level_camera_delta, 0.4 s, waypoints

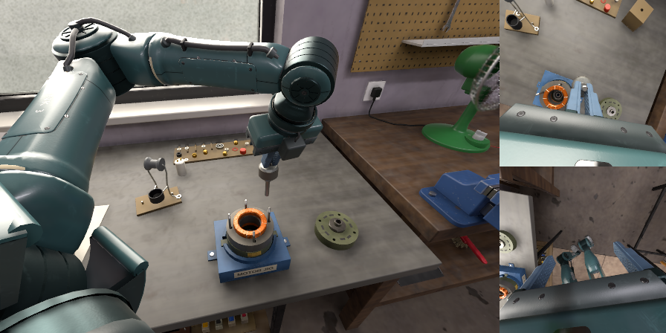R 395 243 37, 0 100 0, 57 0 -82, 110. L 41 263 362, -15 91 40, 94 0 35, 9. Base. Camera 475, 0 61 79, 100 0 0

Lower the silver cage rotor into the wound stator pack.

R500500500500500500500 L464499434499489501492 B500500500
